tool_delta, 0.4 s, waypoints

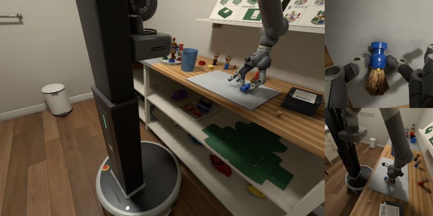R 480 328 753, -12 99 -5, -37 0 93, 27, tips 0 -28 176, 30 101 174, 0 23 178, -30 94 176. Base. Camera 1226, 2 55 84, 100 -3 0

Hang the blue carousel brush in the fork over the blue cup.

R492500509500476500504t500498500i500500500m500503500r500500500 B500500500
